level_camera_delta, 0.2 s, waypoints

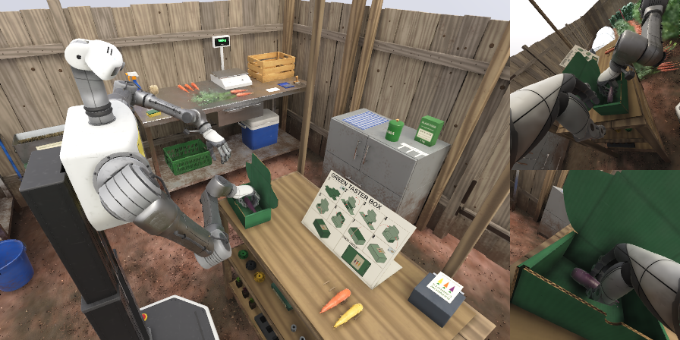R -25 919 1038, 21 97 10, 87 -24 42, 20, tips 16 34 134, 25 70 135, 6 69 135, -12 67 131. L -176 755 1179, 14 99 -10, -80 17 58, 47, tips 13 -19 134, 25 -82 135, 6 -83 135, -12 -83 131. Base. Camera 1822, 0 57 82, 100 0 0

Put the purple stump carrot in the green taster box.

R500509499500500500485t499507498i500496499m500499500r500499500 L500500500500500500499t500500499i500499500m500500500r500500500 B500500500
